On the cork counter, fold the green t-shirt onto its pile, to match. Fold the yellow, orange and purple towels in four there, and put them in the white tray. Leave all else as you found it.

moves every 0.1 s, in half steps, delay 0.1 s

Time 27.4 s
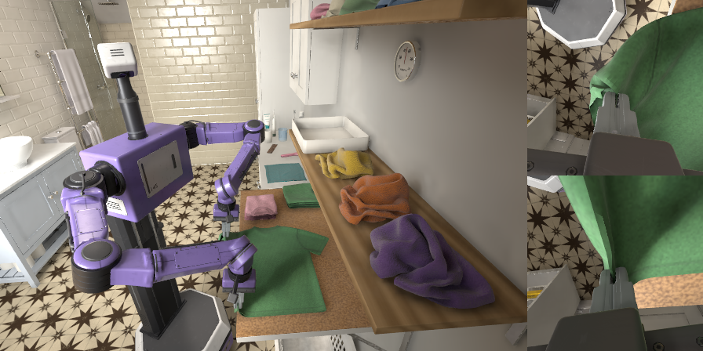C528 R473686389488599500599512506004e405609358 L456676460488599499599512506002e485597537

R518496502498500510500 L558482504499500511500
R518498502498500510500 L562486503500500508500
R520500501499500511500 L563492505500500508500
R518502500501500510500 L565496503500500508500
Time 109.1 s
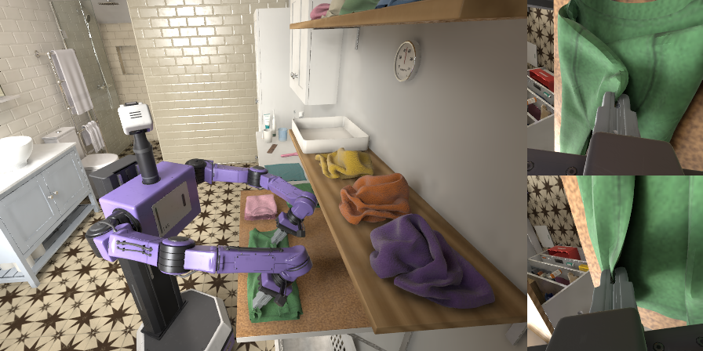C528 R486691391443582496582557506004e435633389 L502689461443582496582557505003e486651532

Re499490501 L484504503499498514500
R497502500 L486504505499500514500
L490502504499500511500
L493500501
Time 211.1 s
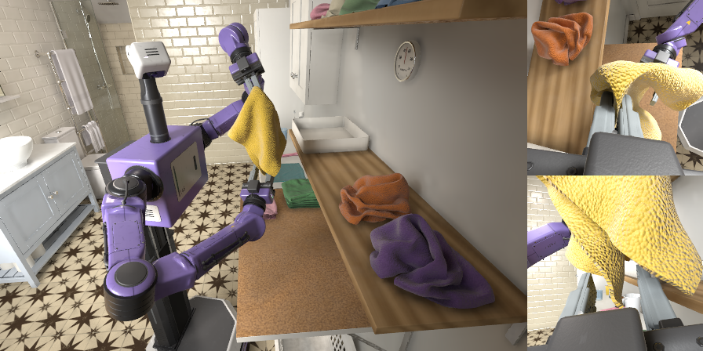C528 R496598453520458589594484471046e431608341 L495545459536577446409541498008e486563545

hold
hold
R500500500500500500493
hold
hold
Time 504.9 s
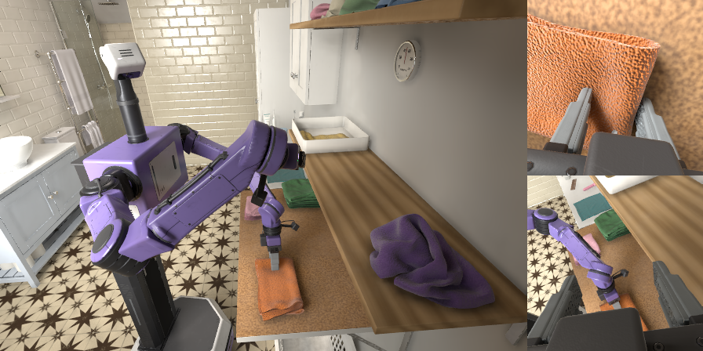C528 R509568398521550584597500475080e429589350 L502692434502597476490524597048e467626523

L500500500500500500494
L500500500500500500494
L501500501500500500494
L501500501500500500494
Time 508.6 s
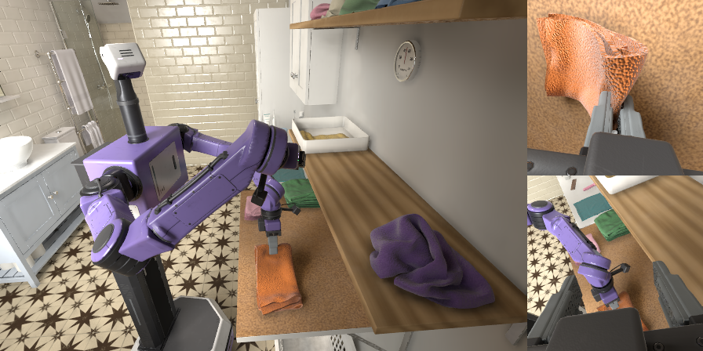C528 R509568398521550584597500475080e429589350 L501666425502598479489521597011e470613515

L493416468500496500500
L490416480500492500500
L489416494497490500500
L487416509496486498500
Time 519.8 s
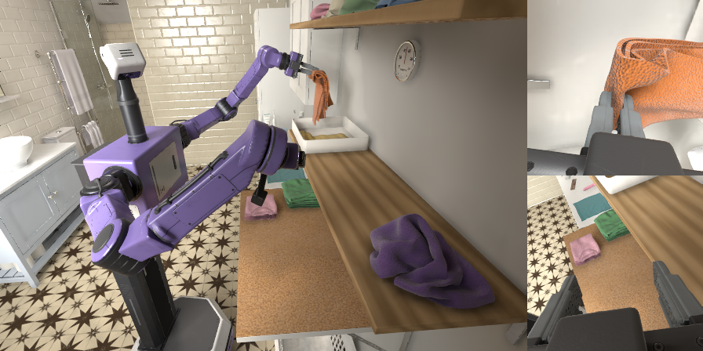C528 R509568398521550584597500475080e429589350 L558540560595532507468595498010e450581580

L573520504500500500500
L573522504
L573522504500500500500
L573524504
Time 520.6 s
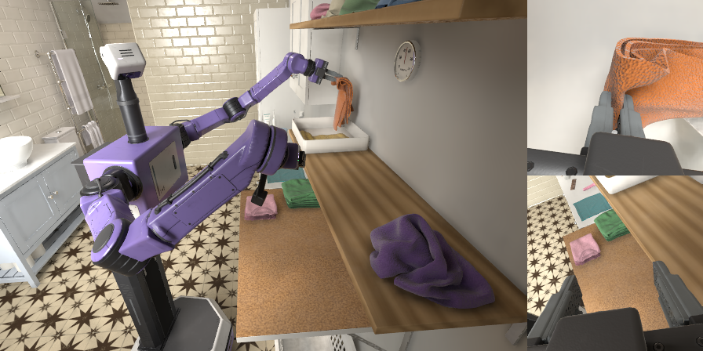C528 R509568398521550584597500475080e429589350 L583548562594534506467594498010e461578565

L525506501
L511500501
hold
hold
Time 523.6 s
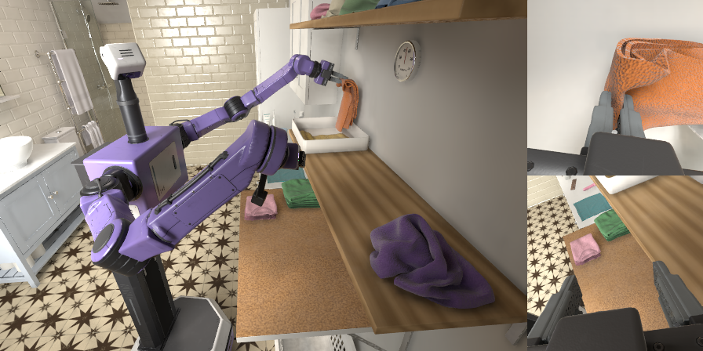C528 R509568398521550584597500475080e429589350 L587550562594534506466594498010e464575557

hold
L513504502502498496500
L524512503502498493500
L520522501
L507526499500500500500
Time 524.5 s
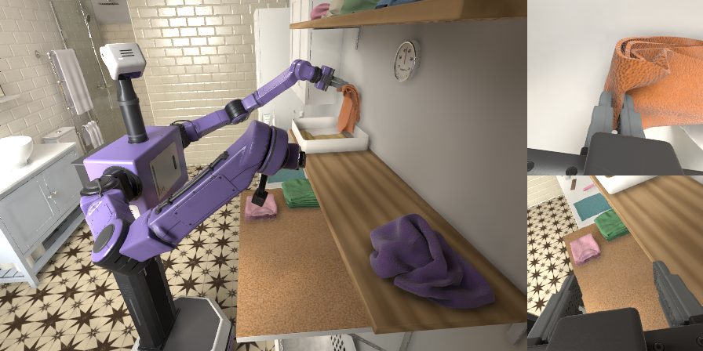C528 R509568398521550584597500475080e429589350 L586556562593536507464593497010e464580562

L460526498499502514500
L463528498499502514500
L465530497499500514500
L466532498499500514500
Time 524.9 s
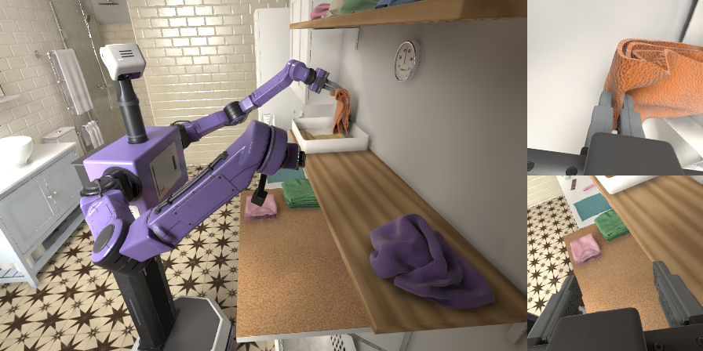C528 R509568398521550584597500475080e429589350 L580560562590542506458591497010e461583567

L466532498499500514500
L467532500498500513500
L468534497498500513500
L472532499499500511500
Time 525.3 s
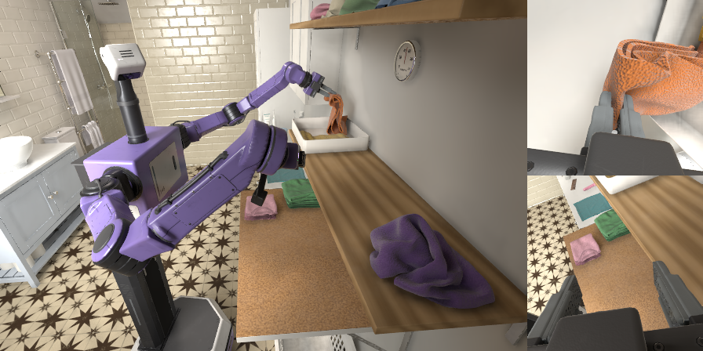C528 R509568398521550584597500475080e429589350 L574566561587549507451587497010e459585572

L480522499
L490510498
hold
hold
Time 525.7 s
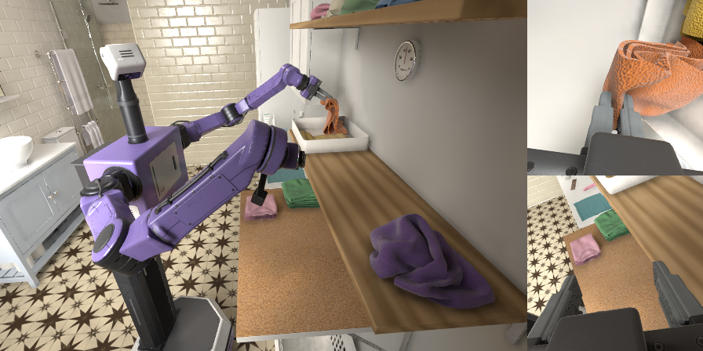C528 R509568398521550584597500475080e429589350 L571570561585552506448585497010e456587575

hold
L500500500500500503500
hold
hold
hold
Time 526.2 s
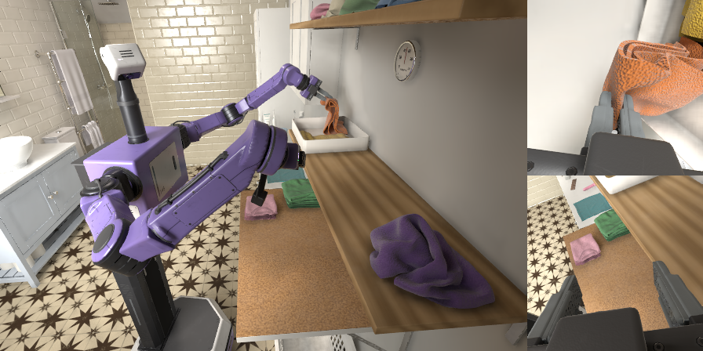C528 R509568398521550584597500475080e429589350 L571570561585553506447585497010e457586575

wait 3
L489510499498500504500
L477522499498500510500
L463536498498502518500
L453546496497502524500
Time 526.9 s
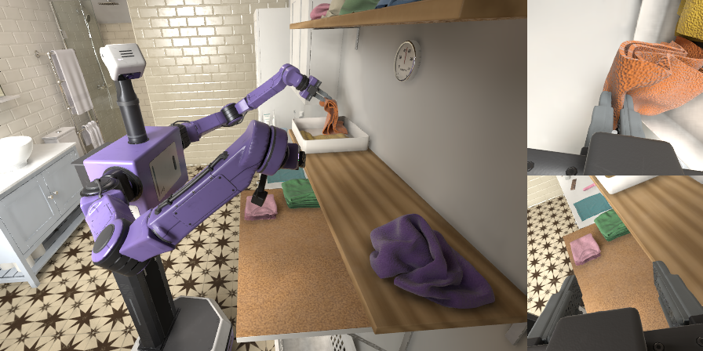C528 R509568398521550584597500475080e429589350 L570571561583555506445584496010e456587576

L449548497497502527500
L451548496499500528500
L456542496499500528500
L462538497499500528500
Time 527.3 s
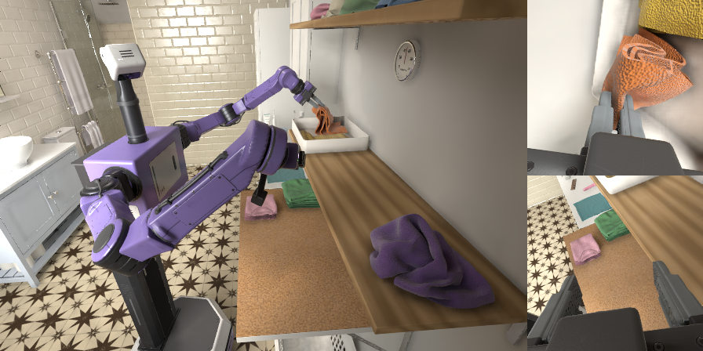C528 R509568398521550584597500475080e429589350 L561580560574568505433574495010e452587580

L465536497497500530500
L466536498497500530500
L466534498499500528500
L466532498499500528500
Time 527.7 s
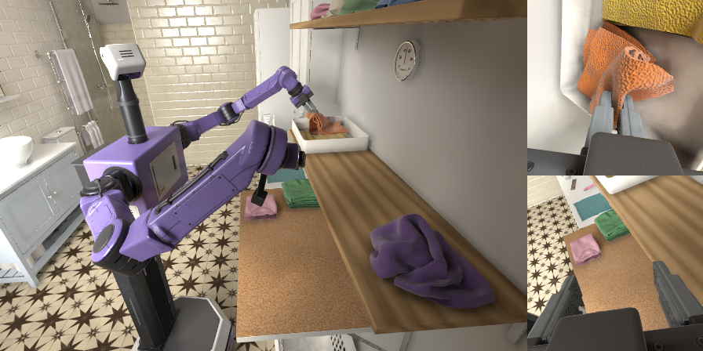C528 R509568398521550584597500475080e429589350 L555586560563578504422563495010e452586580

L469528498499500528500
L470526497499500528500
L473524497499500528500
L473524497499500528500
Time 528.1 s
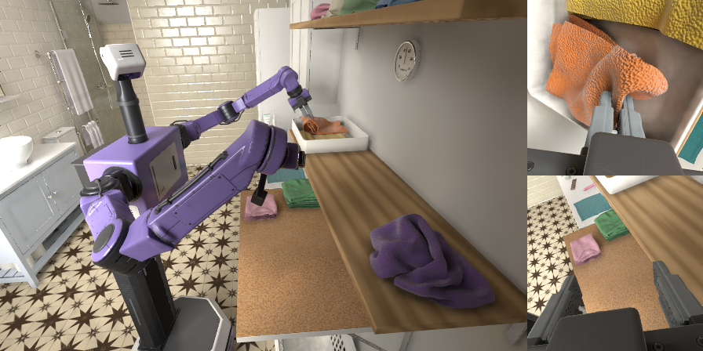C528 R509568398521550584597500475080e429589350 L549591560549587503413549494010e452584579

L476520497497500524500
L480516499499500520500
hold
hold
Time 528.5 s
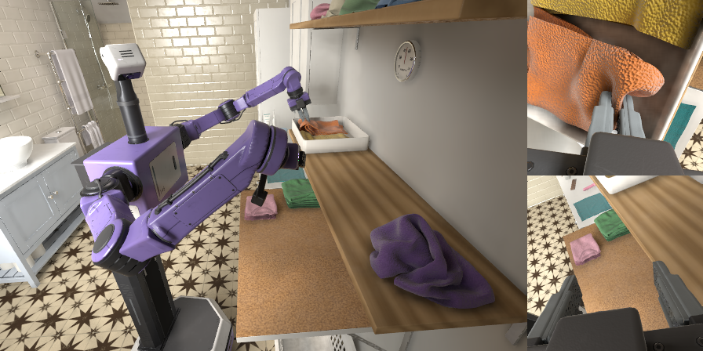C528 R509568398521550584597500475080e429589350 L545595559536593502407536494010e453582577

hold
hold
L496508498500500506500
L493514495499500511500
L493514495
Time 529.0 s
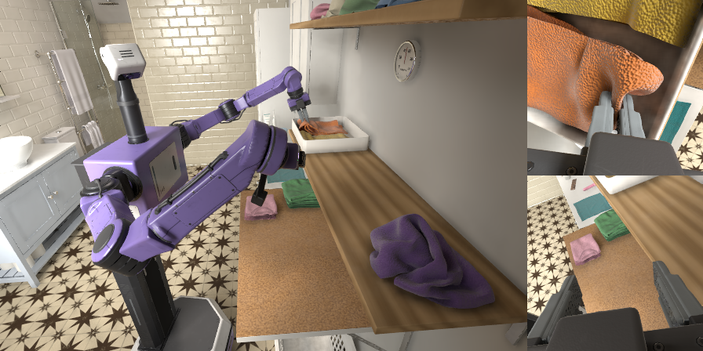C528 R509568398521550584597500475080e429589350 L544596559532595502406532494010e454582576

hold
hold
hold
hold
hold
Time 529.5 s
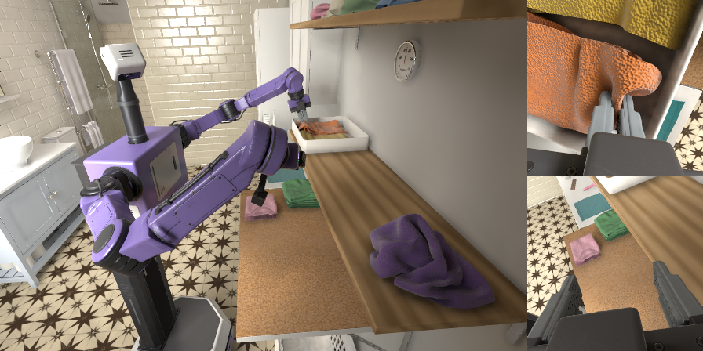C528 R509568398521550584597500475080e429589350 L544598558529596502405529494010e454582576

hold
L500502503
hold
hold
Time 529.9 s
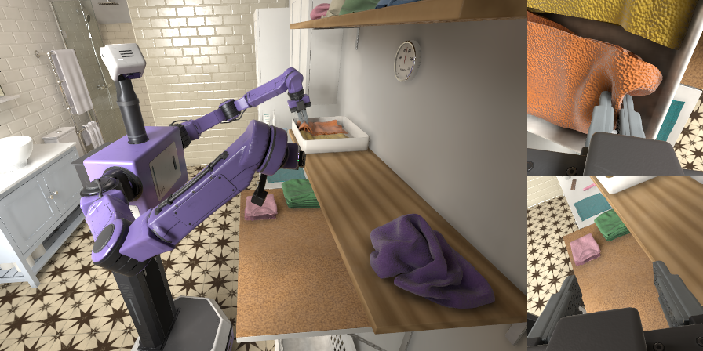C528 R509568398521550584597500475080e429589350 L544598559529596502405529494010e454582576

hold
L499500499
hold
L499500499500500500522
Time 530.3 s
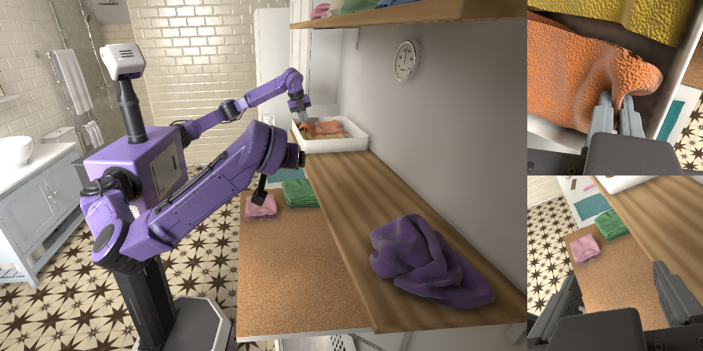C528 R509568398521550584597500475080e429589350 L544598559529596502405529494010e454582576

hold
hold
hold
hold
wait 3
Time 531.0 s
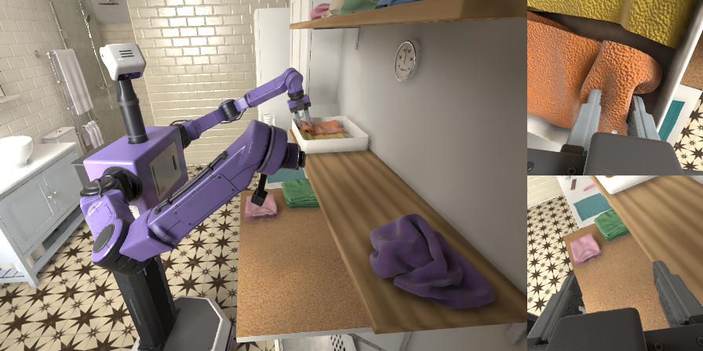C528 R509568398521550584597500475080e429589350 L544598559529596502405529494032e454582576

L497486500
L494472500
L489454499
L485442498
L485434498
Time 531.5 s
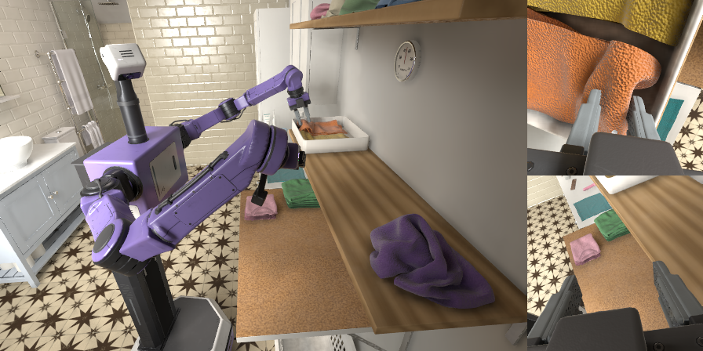C528 R509568398521550584597500475080e429589350 L543594559529596502405529494032e454580576

L488432495
L493432493502500496500
L498432491500500492500
L502432490502500490500
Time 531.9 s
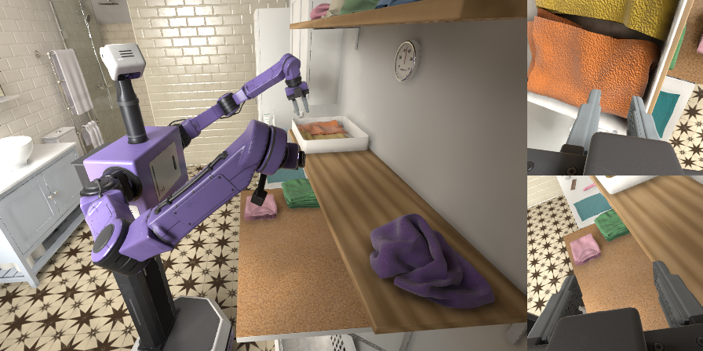C528 R509568398521550584597500475080e429589350 L541581558531595502405531494032e454572572

L502434490500500492500
L502442490500502492500
L500454492
L502472496
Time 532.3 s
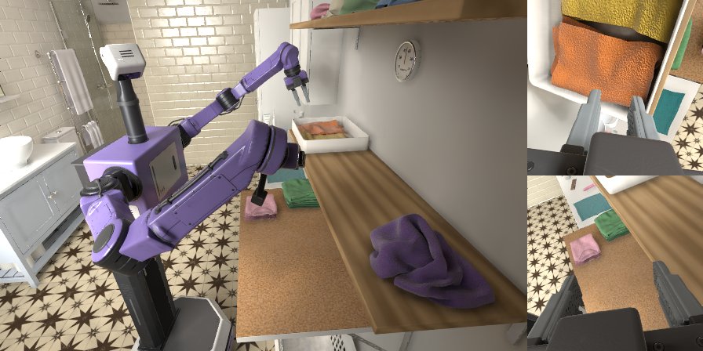C528 R509568398521550584597500475080e429589350 L541570556536593502407536494032e454566568

L501488499500500497500
hold
hold
L499500501
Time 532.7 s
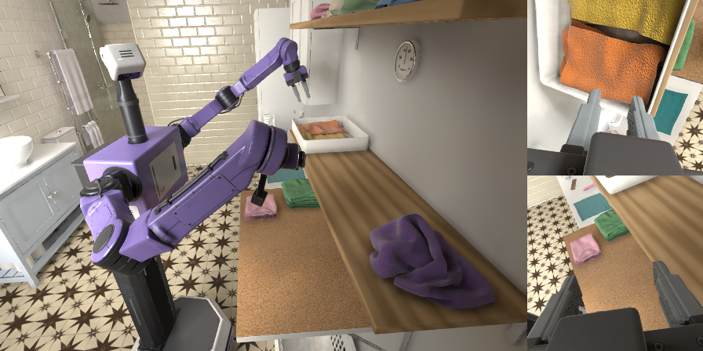C528 R509568398521550584597500475080e429589350 L541567556537593502407537495032e454565567

R500500500500500500493 L496500498500500500514
R503502494500506500500 L482500492496502501500
R506502489499512501497 L464502484490504501500
R512502481497520503500 L442502474483506499500e474532555
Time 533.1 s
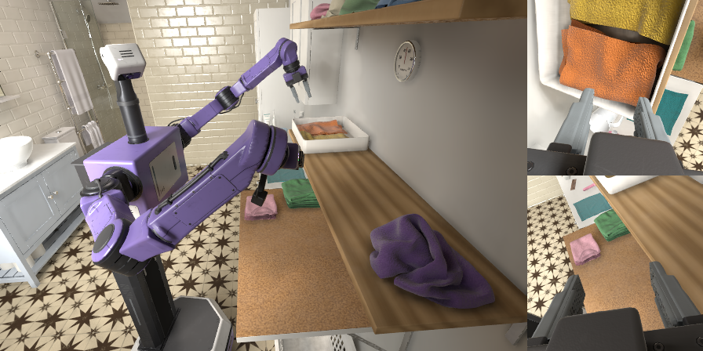C528 R509568398522550584597500475073e429589350 L541567555537593502407537495046e454566568

R514502477494524503500 L422504468477508499500e468544566
R517502474494528503500 L411502464475508499500
R517504471496530504500 L411506461473510500500
R517504471496530504500 L422512455470510503500
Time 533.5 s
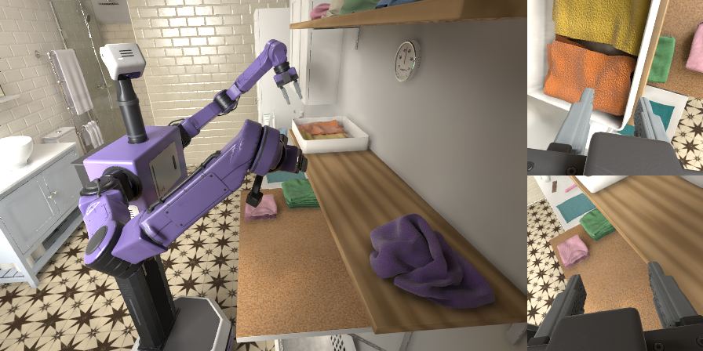C528 R512568394534553578591501460070e425588347 L527568549538592487408538494046e447574581

R517506468496530504500 L436520447468510507500
R517506468494530503500 L448528442467510511500
R519506470496530504500 L456534440467510514500
R519504470494530505500 L459536440465510512500
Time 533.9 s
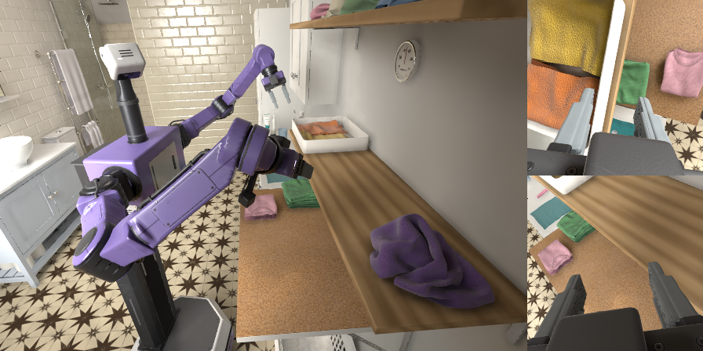C528 R515569389545556570584502445070e423588346 L516571541535589471406535493046e444580586

R517504471494528505500 L458534441465510512500e480542523
R516502470494528503500 L458534441465510512500e478538523
R514504468494530503500 L456532440465510512500e469528525
R516504467494530503500 L458532438465508512500e466526525
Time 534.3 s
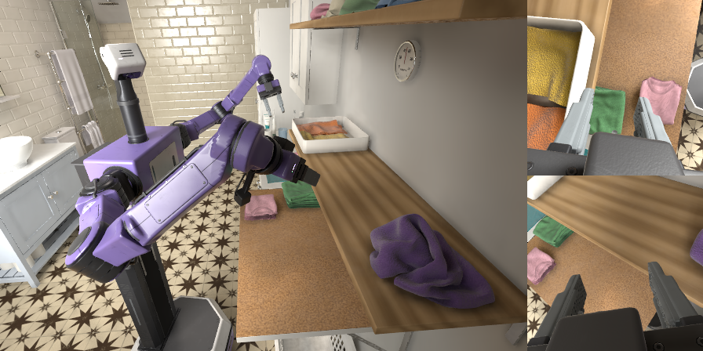C528 R518570383556559558571502430070e420587344 L508578529526582449404525492046e440589591

R516504467496530504500 L458532438464508514500e463522525
R517504468496530504500 L459534440464510514500e462522523
R516506470496530504500 L461536441465510512500
R517506471496530504500 L468546440468510510500
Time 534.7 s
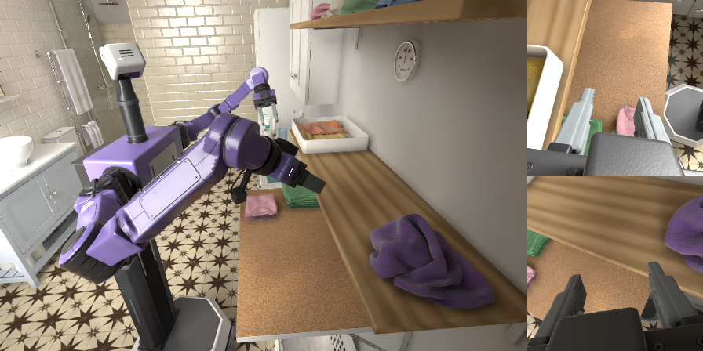C528 R521571378563562547559501419070e419586344 L502583520518573434402517492046e435592594

R518506473496530504500 L474556438471508510500
R524508476496530504500 L478564437474508510500
R527510479498530504500 L478566437474508510500
R527510479498530504500 L479568438474508510500
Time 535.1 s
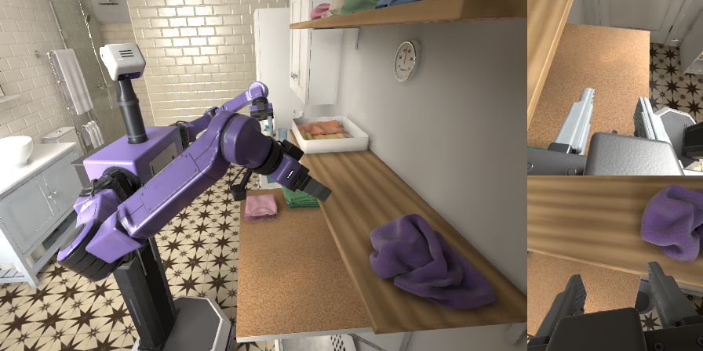C528 R525572373569565531541500409070e419584345 L496593507509560420401510496046e429596597

R525510480500530503500 L479568438473508508500
R525510480500530503500 L479568438473508508500
R525510480500528503500 L479568438473508508500
R527510479498530504500 L479568438475508509500
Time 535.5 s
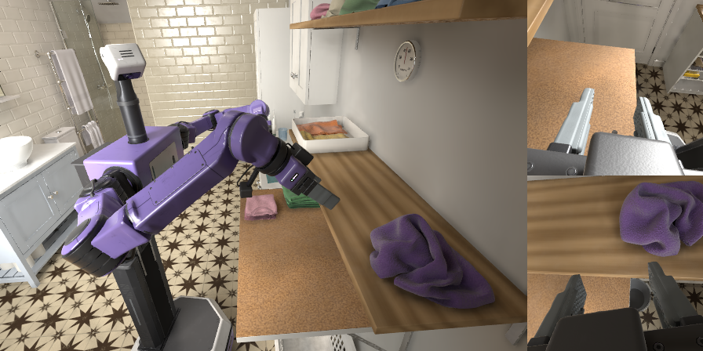C528 R530574369572567518523501403070e421583346 L492605496502546411400504500046e428600597

R527510479498530504500 L482568438475508509500
R527508479498530504500e522494515 L486570440478506506500
R524510479498530504500 L489572443481504503500e523540484
R524510479498530504500 L490574444484504501500e524548481
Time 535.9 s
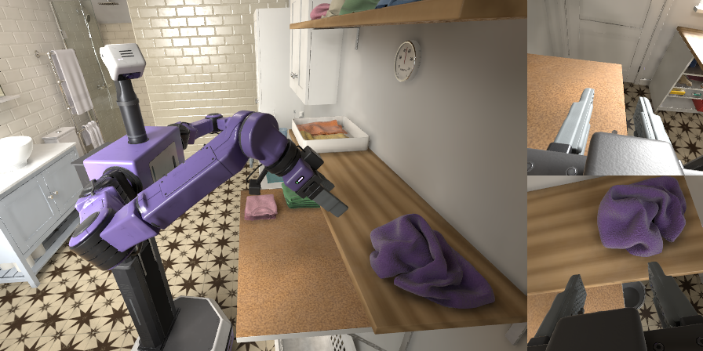C528 R535576365572569504505501400070e425581349 L489618485496533406400500504046e432605595

R522510480500530503500 L492574446484504501500
R524508479500530503500 L494574446484502501500
R522510480498528504500 L493572447484502501500
R519508483498526504500 L494562454487502501500
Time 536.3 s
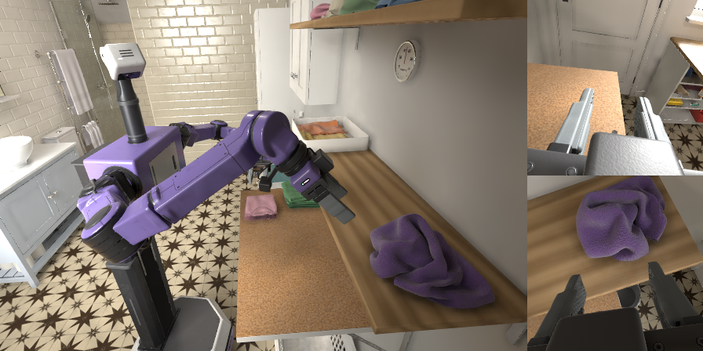C528 R538578362571570493489501401070e428580351 L488629477493525403400500507046e435612592

R515506487500520503500 L495548464490502501500e511548477
L497528479e506528486
R502500496 L498514491e500516494
hold
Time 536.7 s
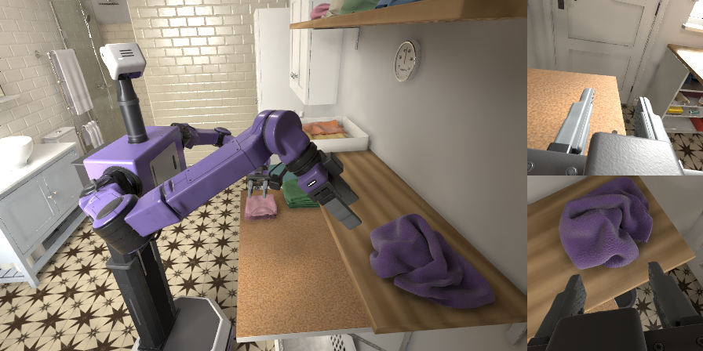C528 R542579359567572483476500403070e431578354 L487639470492518402400500508046e438620588

hold
hold
hold
hold
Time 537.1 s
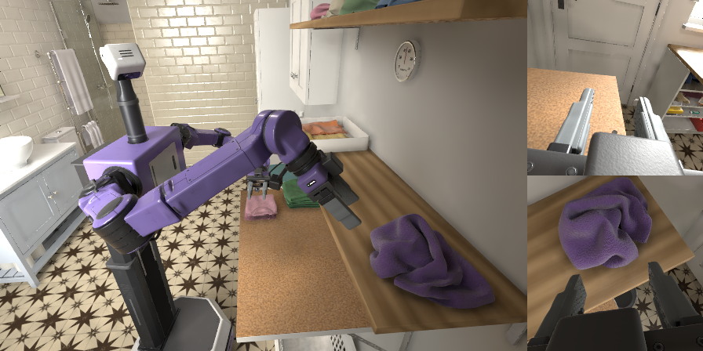C528 R541579359568572483476500403070e431578354 L487639470492518402400500508046e438621588

R500502500
hold
hold
hold
R509508498500500500493
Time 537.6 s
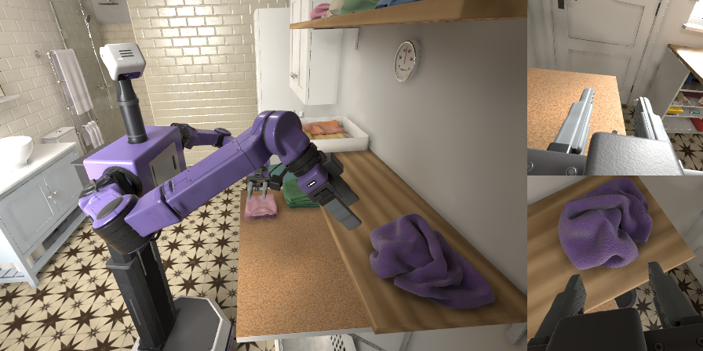C528 R541579359568572483476500403070e431578354 L487639470492518402400500508046e438621588

R517518492
R529532487500498500493
R536540484500498500493
R539546481499496501500
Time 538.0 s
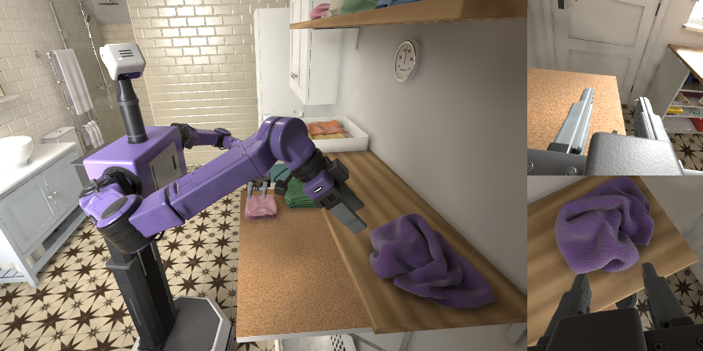C528 R546584357568572484477500403056e433579356 L487639470492518402400500508046e438621588

R541546479e523522517
R541546482499496499500
R542548487
R542548489
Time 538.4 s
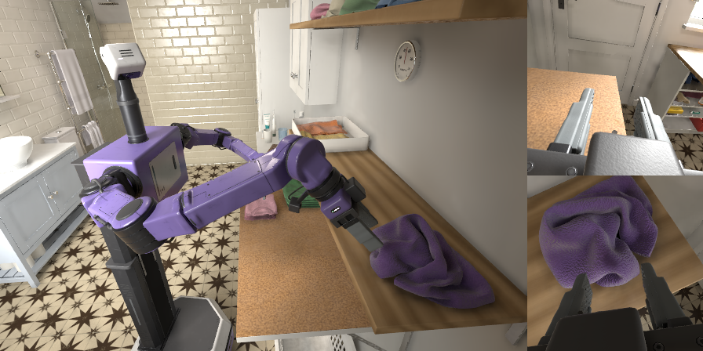C528 R552591355568572485479500402056e437582358 L487639470492518402400500508046e438621588

R540546491500498500500
R534540493
R529532496
hold
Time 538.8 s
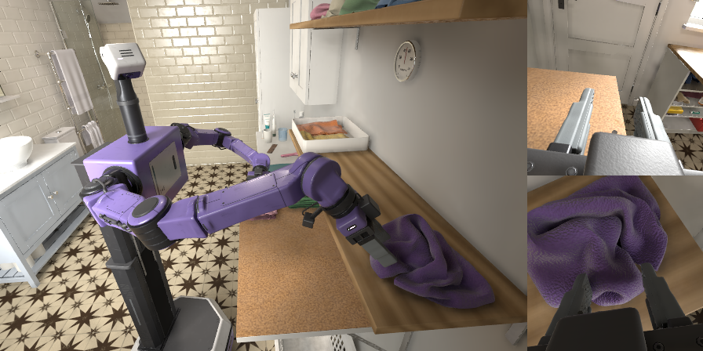C528 R560600353568572486480500402056e442585364 L487639470492518402400500508046e438621588

hold
R500500500
hold
hold
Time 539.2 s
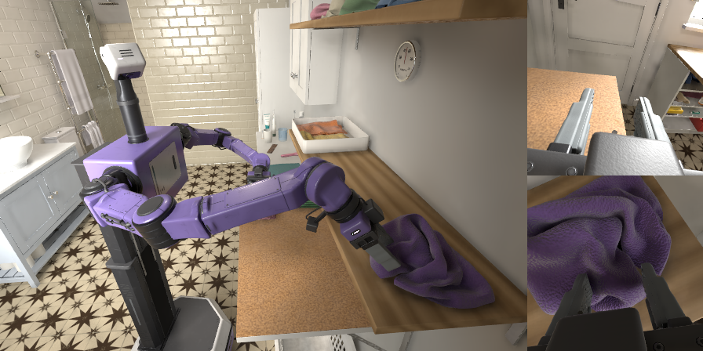C528 R560601353568572486480500402056e443585364 L487639470492518402400500508046e438621588

R500500500500500500493
hold
R500498500500500500493
hold
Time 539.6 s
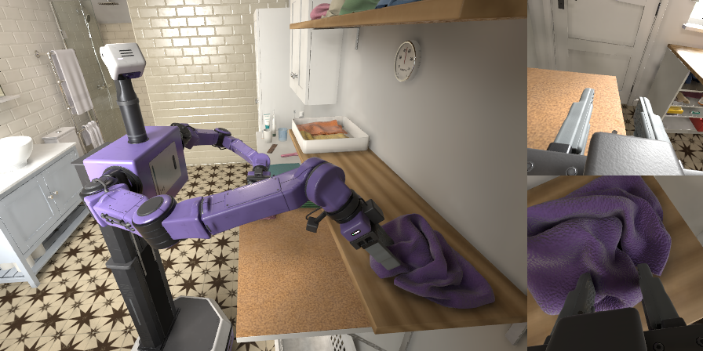C528 R561601353568572486480500402042e443585364 L487639470492518402400500508046e438621588

R500498500500500500493
hold
R500500500500500500493
hold
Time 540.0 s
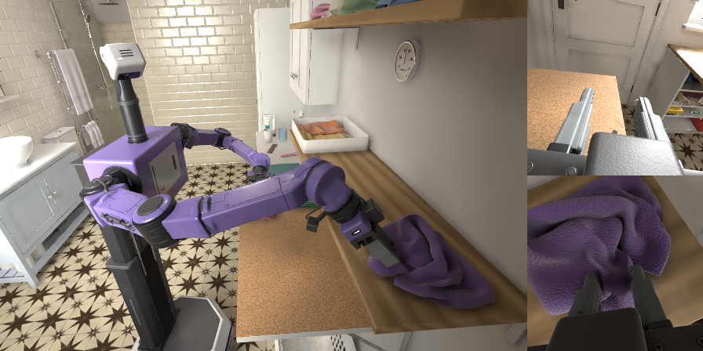C528 R561601353568572486480500402028e443585364 L487639470492518402400500508046e438621588

R500500500500500500493
hold
R499500501500500500493
hold
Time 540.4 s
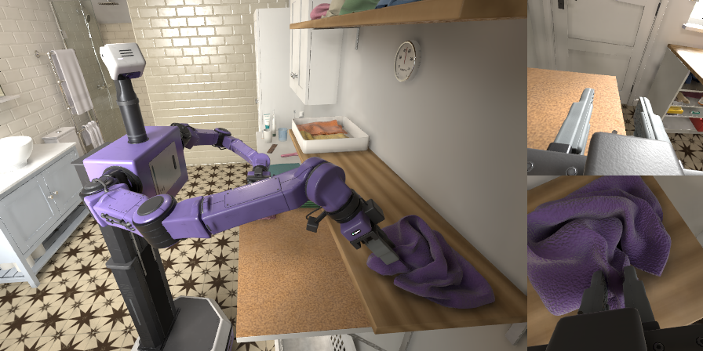C528 R561601353568572486480500402014e443585364 L487639470492518402400500508046e438621588

R500500500500500500495
hold
R500500500500500500497
hold
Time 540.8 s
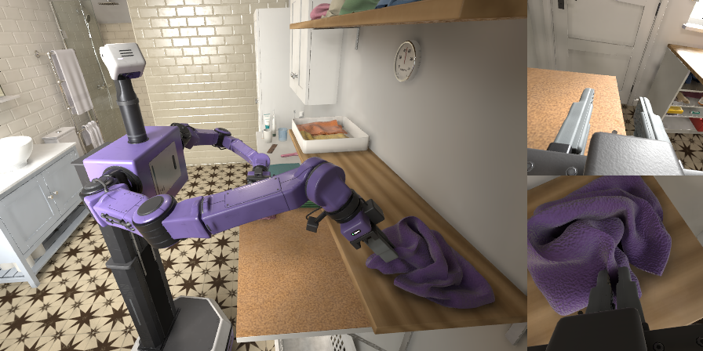C528 R561601353568572486480500402007e443585364 L487639470492518402400500508046e438621588

hold
hold
R500498500500500500497
R500498500500500500504
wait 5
R496488501
R494474503
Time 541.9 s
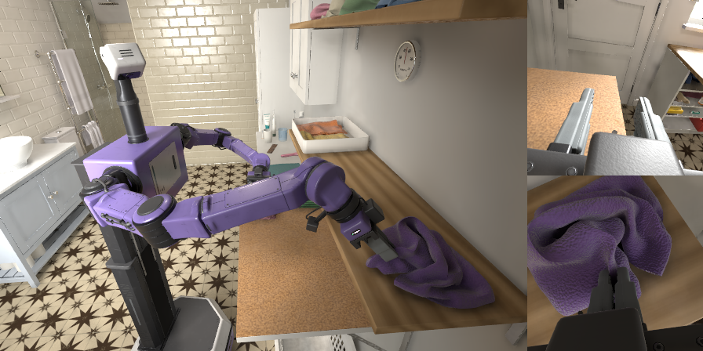C528 R561601353568572486480500402007e443585364 L487639470492518402400500508046e438621588

R490456504
R487444506500498500500
R485436508e500480508
R485434508
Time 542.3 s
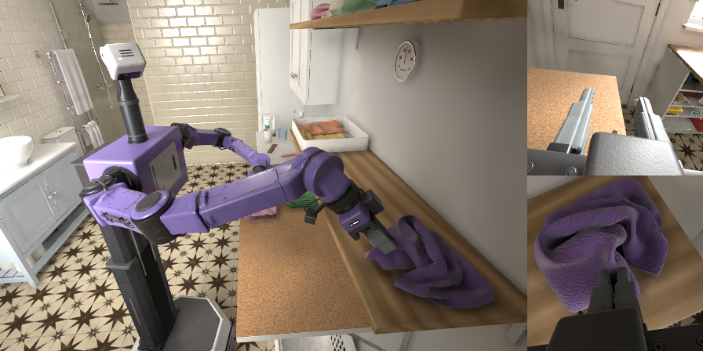C528 R559593354568572486480500402007e442581365 L487639470492518402400500508046e438621588

R484436509
R479438513500498500500
R472444517500496500500
R466446519499492501500
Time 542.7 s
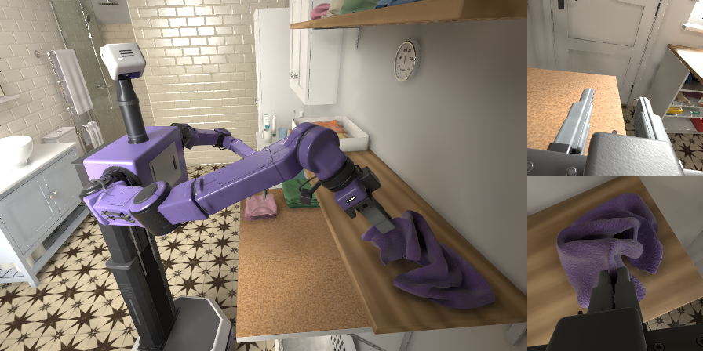C528 R556582355568572487481500402007e442577366 L487639470492518402400500508046e438621588

R464448519500492503500
R462448521500492503500
R463448522500492503500
R465448524500490503500e489484497
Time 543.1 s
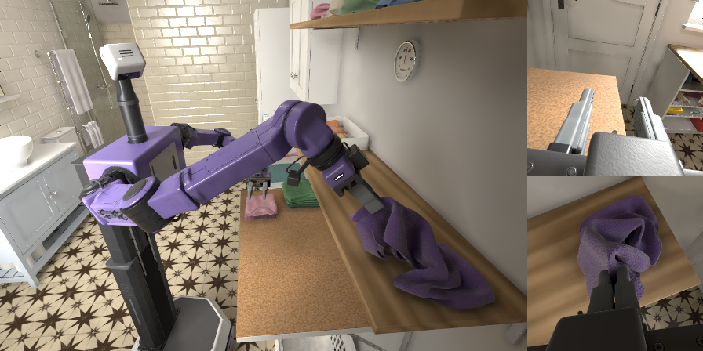C528 R550573358568573490485500401007e439574364 L487639470492518402400500508046e438621588

R463448522500490503500e492484500
R463448522500490503500e492484500
R462454523500488503500
R460462530500484506500
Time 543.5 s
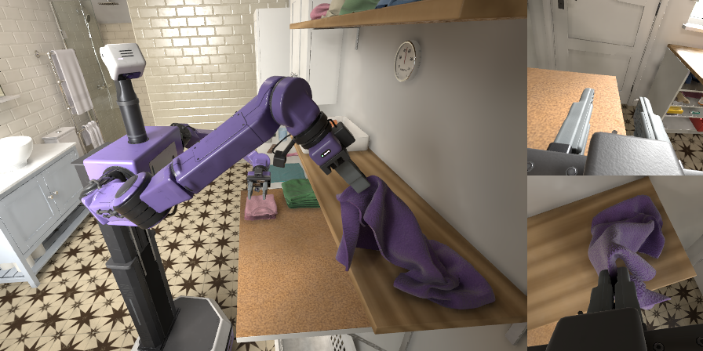C528 R543563363567574494492499400007e437570363 L487639470492518402400500508046e438620588

R459472535498480507500
R457476539497478506500
R457480539497476506500
R455478540495476507500
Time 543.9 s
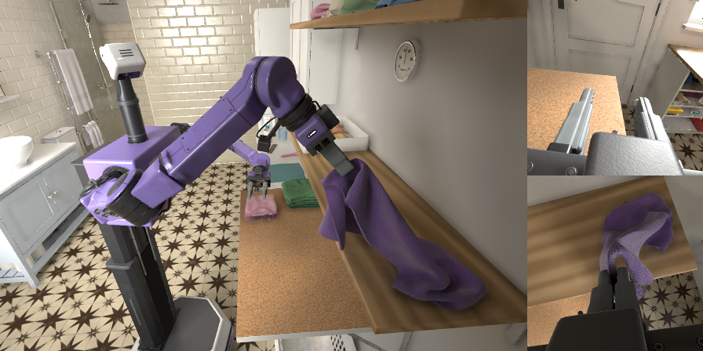C528 R536558369565576500503498400007e434568361 L487639470492518402400500508046e438621588

R455478540497474508500
R454480541495474507500e494496497
R455480540495474507500
R455480540495474507500
